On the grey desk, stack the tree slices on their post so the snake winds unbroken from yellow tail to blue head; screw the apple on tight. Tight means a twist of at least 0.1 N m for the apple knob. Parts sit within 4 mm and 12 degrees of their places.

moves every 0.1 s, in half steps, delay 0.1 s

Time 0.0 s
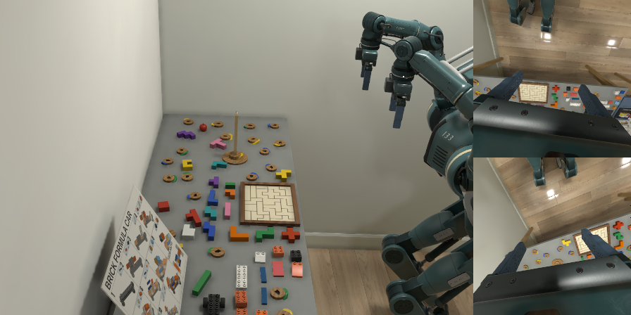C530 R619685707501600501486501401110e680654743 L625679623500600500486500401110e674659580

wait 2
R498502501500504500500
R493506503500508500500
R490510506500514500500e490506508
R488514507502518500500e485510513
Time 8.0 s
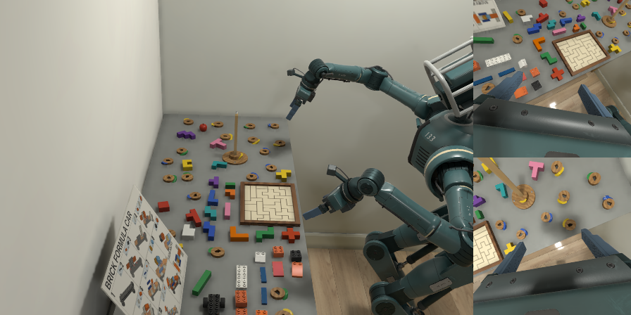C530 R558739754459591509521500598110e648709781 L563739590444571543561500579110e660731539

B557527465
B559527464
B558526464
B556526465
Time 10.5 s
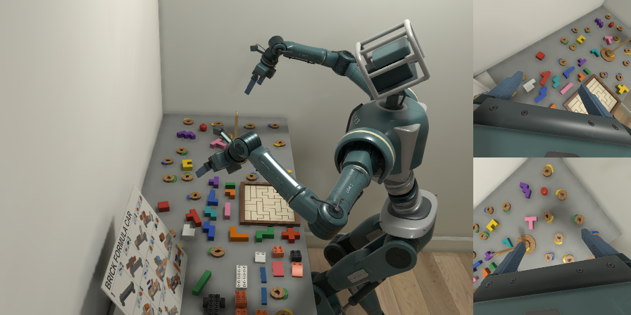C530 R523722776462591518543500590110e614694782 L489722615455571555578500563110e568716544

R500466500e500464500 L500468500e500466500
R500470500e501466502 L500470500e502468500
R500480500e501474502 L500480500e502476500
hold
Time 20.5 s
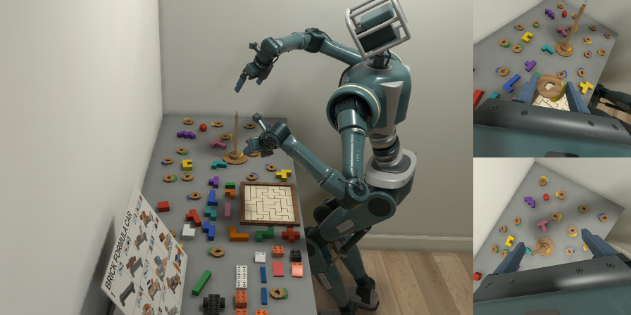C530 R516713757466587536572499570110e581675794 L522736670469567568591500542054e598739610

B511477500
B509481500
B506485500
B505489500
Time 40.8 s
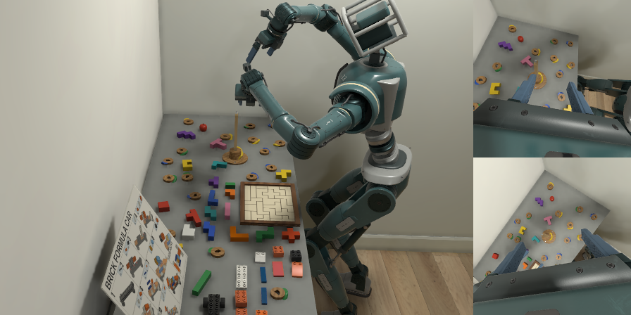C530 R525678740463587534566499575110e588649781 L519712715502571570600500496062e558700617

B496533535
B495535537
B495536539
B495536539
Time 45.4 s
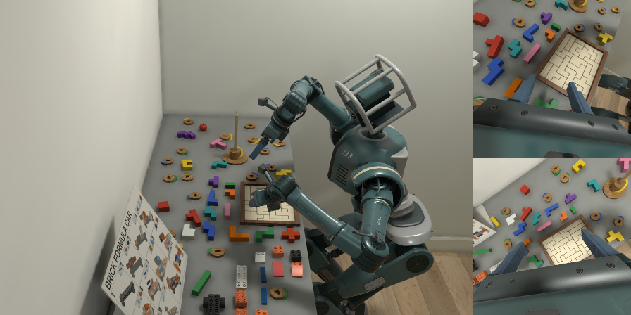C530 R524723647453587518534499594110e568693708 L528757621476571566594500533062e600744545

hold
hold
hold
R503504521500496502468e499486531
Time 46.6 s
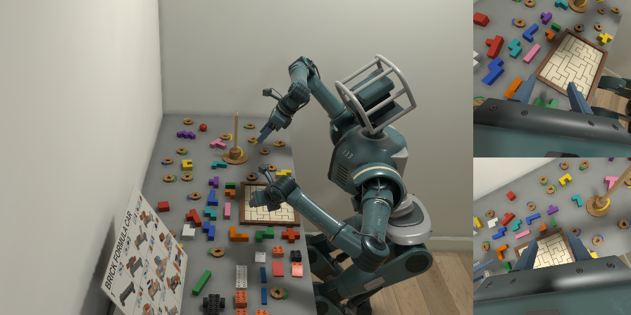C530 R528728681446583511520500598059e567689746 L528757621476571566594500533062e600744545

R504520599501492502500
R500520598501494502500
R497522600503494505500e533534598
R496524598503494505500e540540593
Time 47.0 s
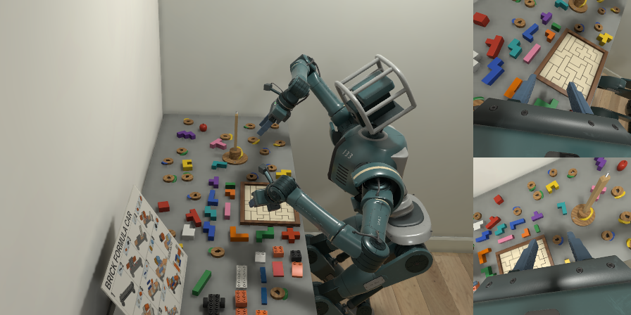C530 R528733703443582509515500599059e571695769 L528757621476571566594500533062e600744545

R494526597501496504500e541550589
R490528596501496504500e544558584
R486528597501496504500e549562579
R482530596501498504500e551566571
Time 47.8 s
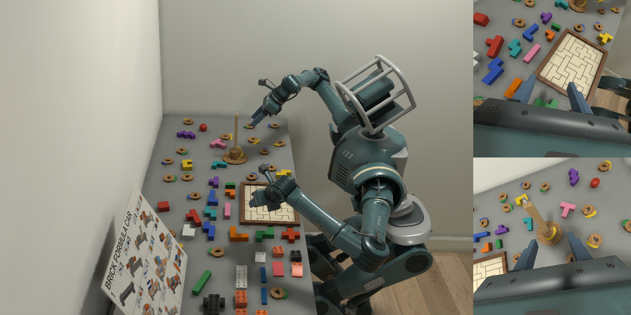C530 R522746745437577506509500600059e593721803 L528757621476571566594500533062e600745545

R462540586501500506500
R454542582501500506500
R449544577500500508500
R445548571502500509500
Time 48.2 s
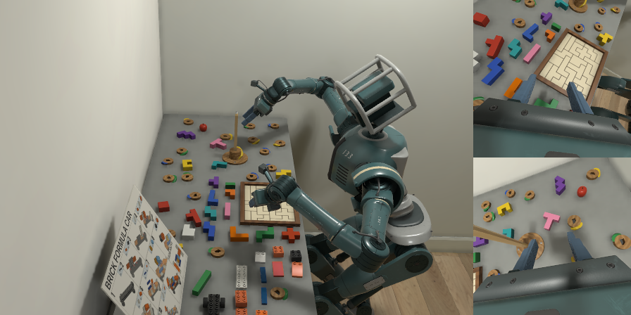C530 R513755763433574505508500600059e602733809 L528757621476571566594500533062e600745545

R442552567503500507500
R437554559500498508500
R437556551500498508500
R451550534500498508500
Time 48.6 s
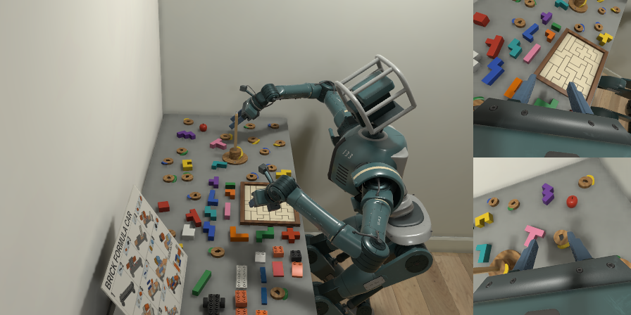C530 R500767778429570505507500600059e605738810 L528757621476571566594500533062e600745545

R469540518501496506500e496500499
R486522507
hold
hold
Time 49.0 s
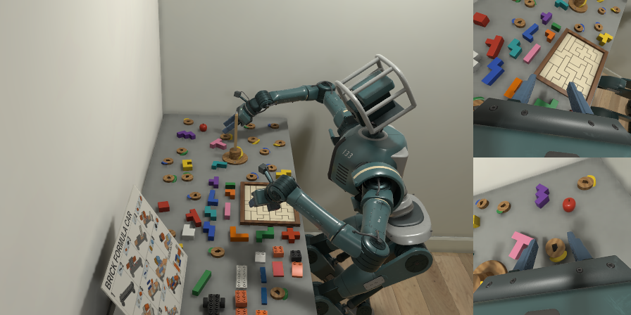C530 R494774782427568504505499600059e603739810 L528757621476571566594500533062e600744545

hold
R498520500
R500538500500498502500
R500544500
R500536500
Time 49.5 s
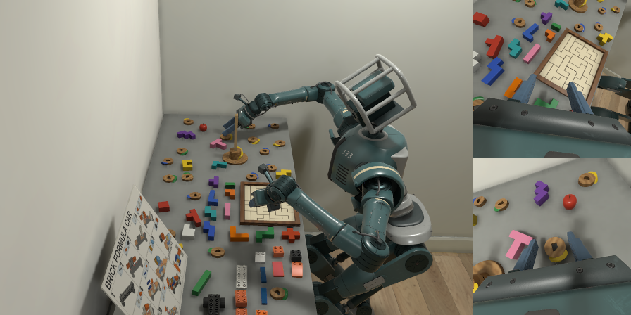C530 R494778782426567504505500600059e603739810 L528757621476571566594500533062e600744545

R500522500
R500510500
hold
hold
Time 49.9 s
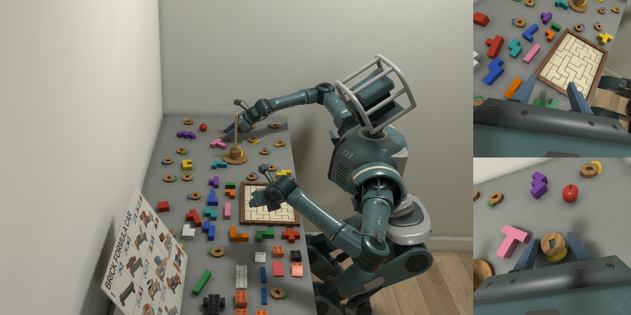C530 R494783782426567503504500600059e603740810 L528757621476571566594500533062e600744545

R500500500500500500479
hold
hold
hold
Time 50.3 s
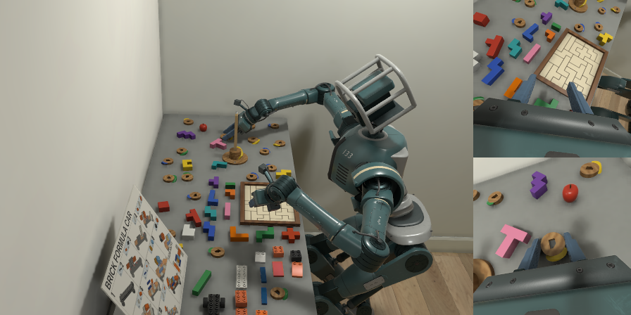C530 R494783782426567503504500600046e603740810 L528757621476571566594500533062e600744545

hold
hold
R501478496500496500490
R501454488500488500500
R500434471500476500500
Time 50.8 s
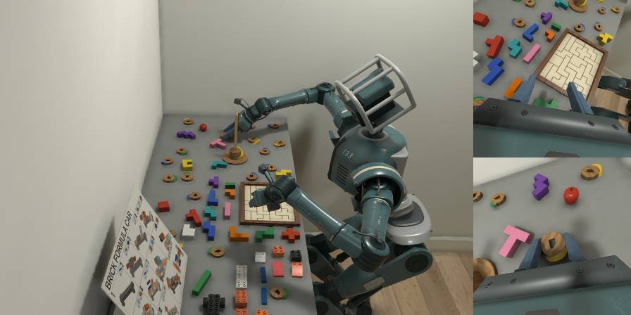C530 R494780781426567502502500600045e604740810 L528757621476571566594500533062e600744545

R501424459500468500500
R505432454500464500500
R505442452500462500500
R508450455500462500500
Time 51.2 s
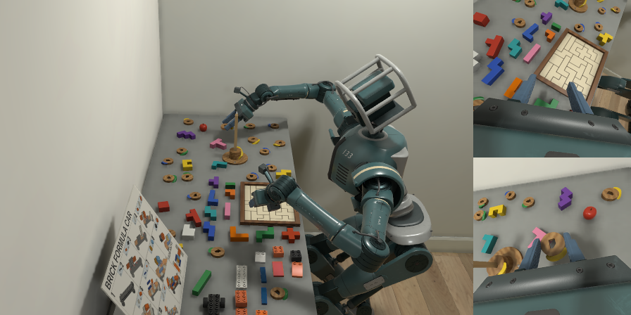C530 R495765772428567484478500597045e603738810 L528757621476571566594500533062e600744545

R510454457500462500500
R511458460500462500500e491484496
R512458464500462500500e491484496
R515460469500462500500e489488495
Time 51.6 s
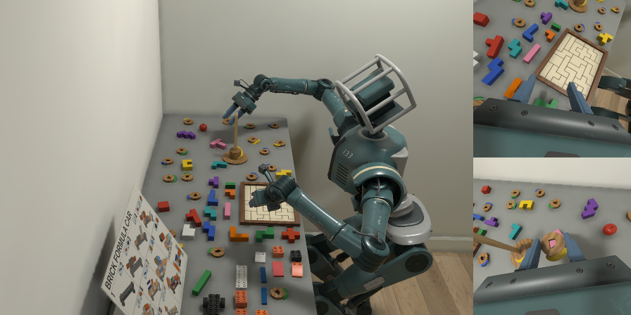C530 R497755763436567464451500587045e601735809 L528757621476571566594500533062e600744545

R515462471500462500500e485490494
R516462473500462500500e481486492
R516462475500462500500
R517460479500462500500
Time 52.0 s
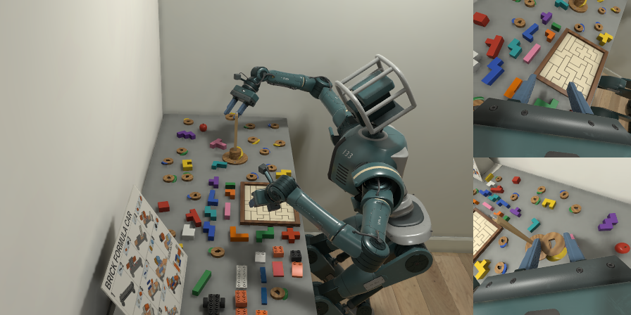C530 R500747757449567447428500569045e598733808 L528757621476571566594500533062e600744545

R517460481500462500500
R516462483500462500500
R516462483500464500500
R514462485500464500500
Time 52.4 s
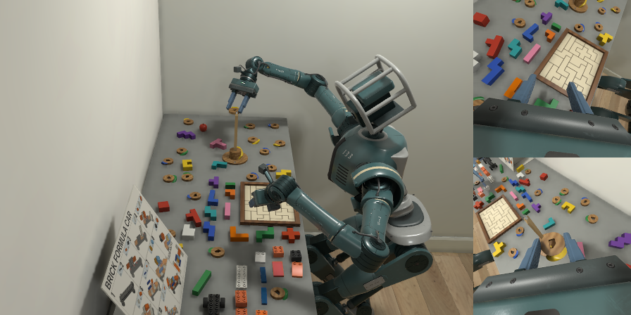C530 R504738753466567434411500546045e592729805 L528757621476571566594500533062e600745545

R514462485500462500500
R512466484500462500500
R509470486500464500500
R506478485500472500500
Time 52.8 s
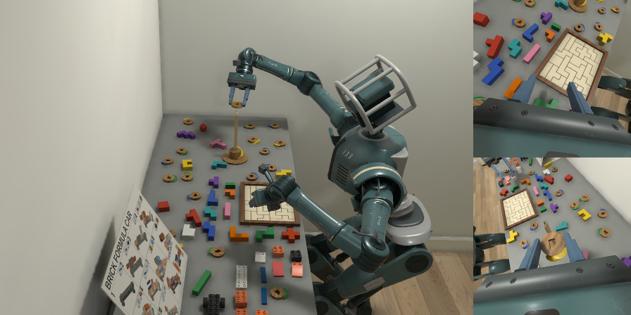C530 R507730749486567427402500519045e583725800 L528757621476571566594500533062e600745545

R501490486500480500500
R500496492500488500500
hold
hold
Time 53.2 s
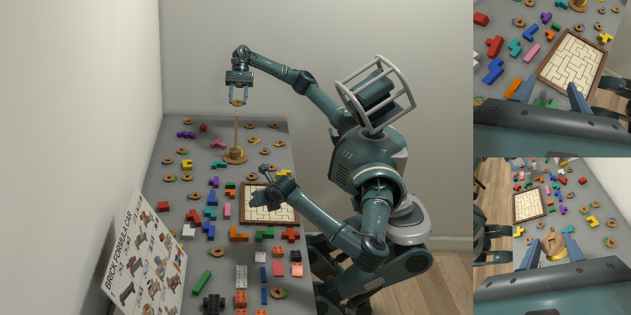C530 R507727747496567426400501506045e577723795 L528757621476571566594500533062e600745545

hold
R499500479500502500504
R498500456e497490495
R498502448
R498504454
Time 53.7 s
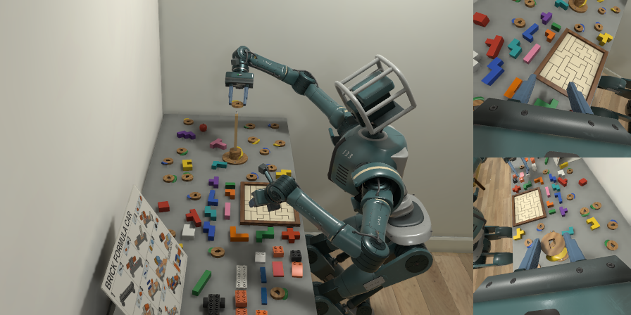C530 R507728743496567426400501506045e577722795 L528757621476571566594500533062e600745545

R498512473500500500500
R499518485
R499522496
R500524500
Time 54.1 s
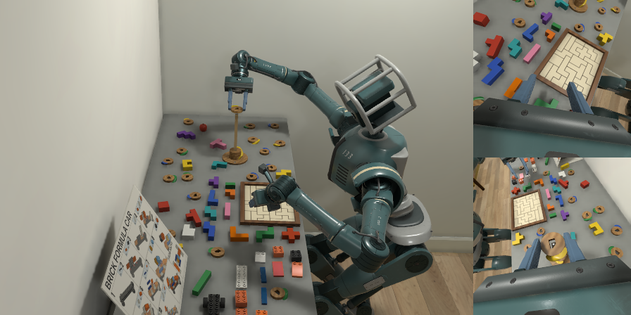C530 R507730736496567426400500506045e576722794 L528757621476571566594500533062e600745545

R500522500
R500524500
R500530502
R500540500
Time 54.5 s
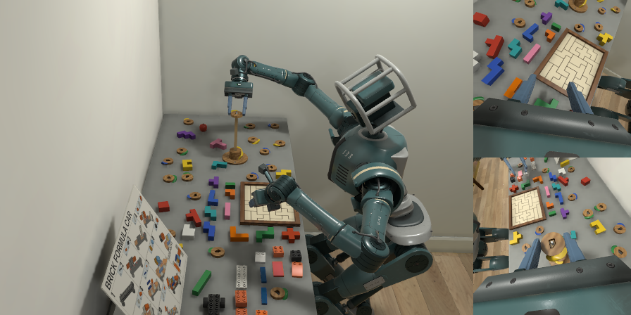C530 R507735735496567426400501506045e577725796 L528757621476571566594500533062e600745545

R500560500
R500576500
R500582500
R500582502e508520510
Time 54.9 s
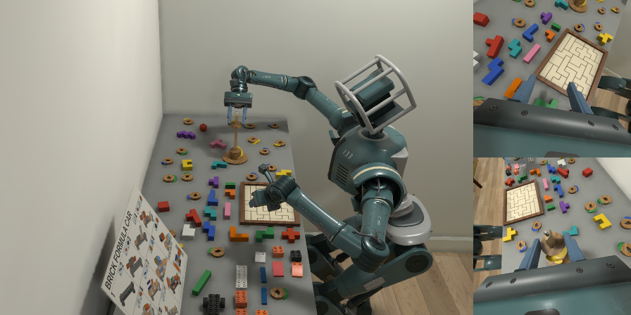C530 R507748735496567426400500506045e578730798 L528757621476571566594500533062e600745545

R500582502
R500580500
R500564500
R500548500
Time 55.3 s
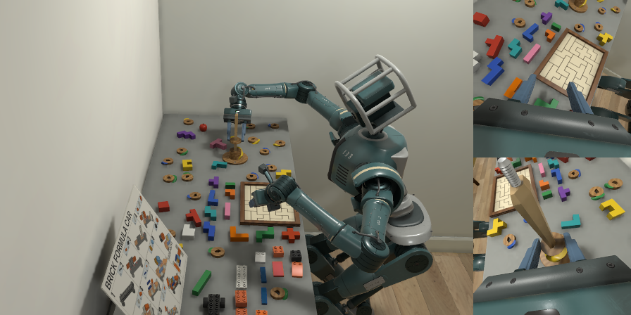C530 R507766736496567426400501506045e580735800 L528757621476571566594500533062e600745545

R500530500
R500518500
hold
hold
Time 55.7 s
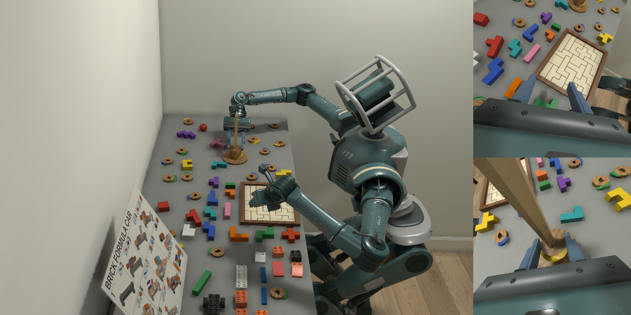C530 R507773735496567426400500506045e580738801 L528757621476571566594500533062e600745545

hold
R500502502502500500516
hold
R500500500
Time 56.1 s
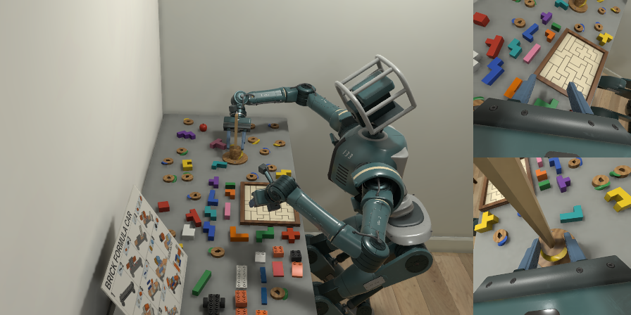C530 R507773736495567426400500506051e580738801 L528757621476571566594500533062e600745545

hold
hold
hold
R500492508500502500506
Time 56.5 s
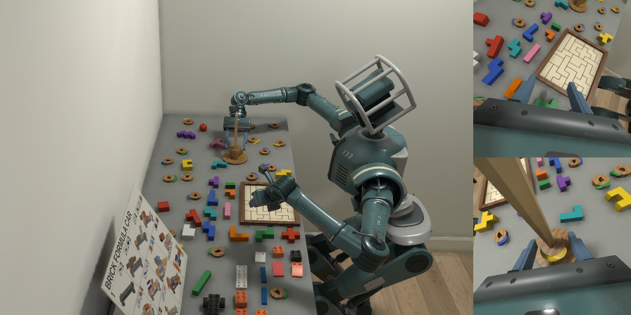C530 R507773736495567426400500506061e580738801 L528757621476571566594500533062e600745545

R498480524498508500500
R490472543498516500500
R477472554500526500500
R466478558500534500500
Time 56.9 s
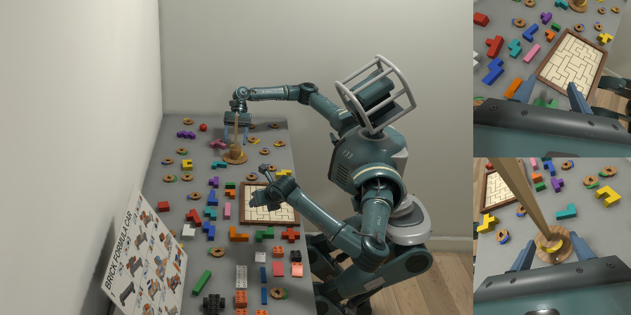C530 R505769742489567427401501515067e583738802 L528757621476571566594500533062e600745545

R461486553500536500500
R458494550500536500500
R455500545500536500500
R453502543500536500500
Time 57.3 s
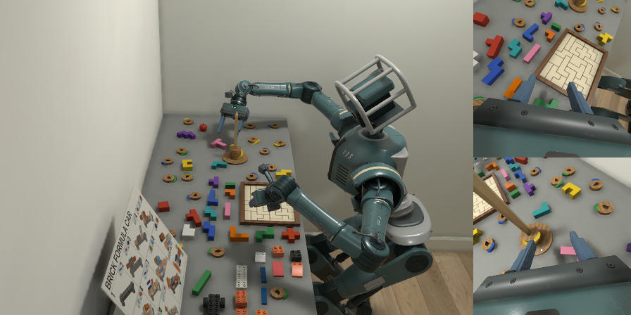C530 R496766754470567432409501541067e587737804 L528757621476571566594500533062e600745545

R453502543500536500500e498492500
R451502544502536500500e497488497
R448500546502536500500
R448502548500536500500
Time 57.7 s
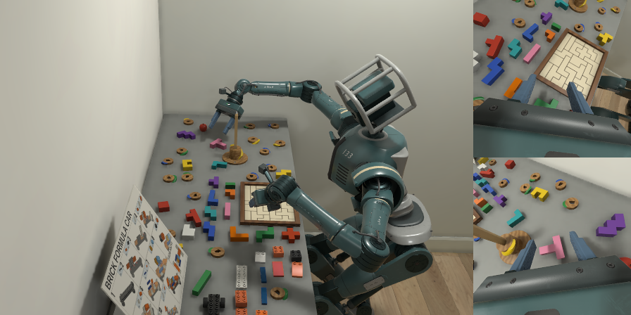C530 R486767763453567443424500564067e587736804 L528757621476571566594500533062e600744545

R448502549500536500500
R446502555500536500500
R446500557500536500500
R447502562502536500500
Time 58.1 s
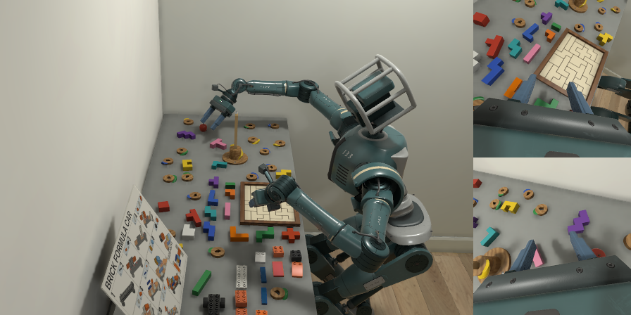C530 R474767775439568458444501583067e583735802 L528757621476571566594500533062e600744545

R448502566502536500500
R448502572500536502500
R449504577500536502500
R452506581500536500500
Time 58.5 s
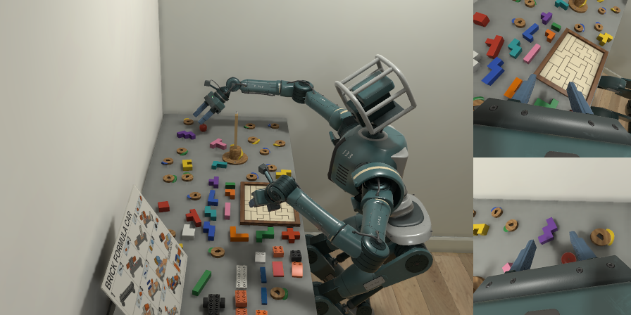C530 R463767790430567476468500595067e577734798 L528757621476571566594500533062e600744545

R456508584500536500500
R460512585502536500500
R467516581502536500500
R477520564500532500500
